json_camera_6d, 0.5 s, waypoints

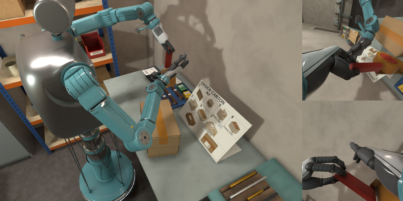R 122 -239 987, -1 -94 34, 100 -4 -6, 0, tips 64 96 80, 23 81 105, 5 84 111. L 96 -267 986, 52 45 73, -34 -67 66, 16, tips 16 -32 124, 23 -61 125, 3 -63 126. Base. Camera 1795, -2 -72 -70
{"right": {"position": [0.122, -0.239, 0.987], "rotation": [-0.073, -0.338, -0.938, 0.997, -0.036, -0.064], "gripper": 0.000, "thumb": [0.064, 0.096, 0.080], "index": [0.023, 0.081, 0.105], "middle": [0.005, 0.084, 0.111]}, "left": {"position": [0.096, -0.267, 0.986], "rotation": [-0.780, 0.594, 0.196, -0.345, -0.670, 0.658], "gripper": 0.016, "thumb": [0.016, -0.032, 0.124], "index": [0.023, -0.061, 0.125], "middle": [0.003, -0.063, 0.126]}, "base": [0.000, 0.000, 0.000]}

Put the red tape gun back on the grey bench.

{"right": {"position": [0.123, -0.237, 0.985], "rotation": [-0.072, -0.336, -0.939, 0.997, -0.035, -0.064], "gripper": 0.000, "thumb": [0.065, 0.096, 0.079], "index": [0.023, 0.080, 0.105], "middle": [0.005, 0.084, 0.111]}, "left": {"position": [0.097, -0.265, 0.982], "rotation": [-0.780, 0.594, 0.196, -0.344, -0.670, 0.658], "gripper": 0.000, "thumb": [0.020, -0.069, 0.106], "index": [0.019, -0.036, 0.114], "middle": [0.005, -0.048, 0.119]}, "base": [-0.003, -0.034, -0.171]}
